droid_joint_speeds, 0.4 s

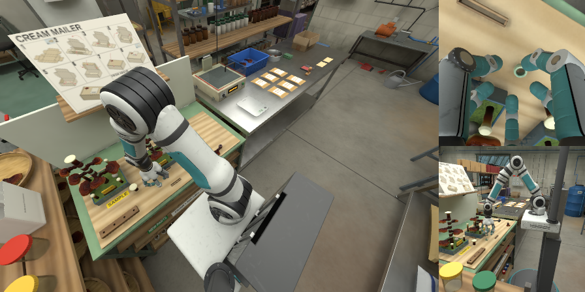R joints -17 29 124 -2 27 -38, 464 118 82, 0 -2 -100, 56 83 -2, 48, tips 0 -32 147, 30 -10 146, 19 26 146, -19 26 146, -31 -10 146. Torso joints 720. Base. Camera -9 134 856, 39 -44 -81, -74 -67 0

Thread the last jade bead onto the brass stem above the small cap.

[-0.07, 0.18, -0.13, 0.04, -0.05, 0.10, 0.70, 0.000, 0.000, 0.000, 0.000, 0.000, 0.000, 0.000, 0.000, 0.000, 0.000, 0.000, 0.000, 0.000, 0.000, 0.000, 0.000, 0.000, 0.000, 0.000]
